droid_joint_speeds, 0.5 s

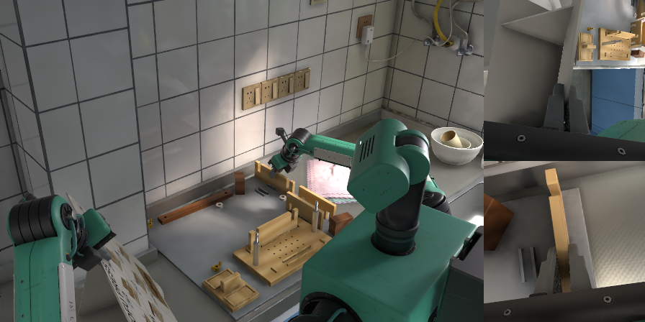R joints 61 61 -61 73 -115 59 21, 739 -576 66, 52 -8 -85, -17 -99 -1, 11. L joints 109 82 -69 112 -51 91 28, 441 364 430, 24 -57 -78, -31 -81 50, 3. Torso joints 585. Base. Camera -224 778 1048, 55 -67 -49, -77 -64 1

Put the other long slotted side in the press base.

[0.14, 0.09, 0.07, 0.17, 0.11, 0.22, -0.10, 1.00, 0.00, 0.00, 0.00, 0.00, 0.00, 0.00, 0.00, 1.00, 0.000, 0.000, 0.000, 0.000]
